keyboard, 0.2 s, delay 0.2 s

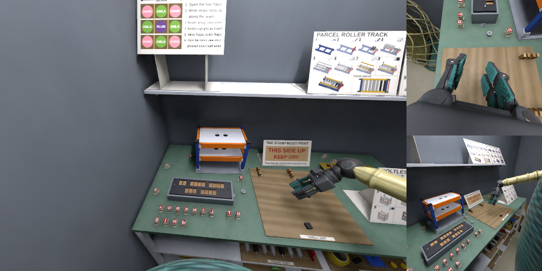R 474 624 397, -61 79 6, 32 17 93, 44. Base. Camera 806, 0 58 81, 100 0 0

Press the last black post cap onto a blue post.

> d25 f28 s35 i4 q7 j4
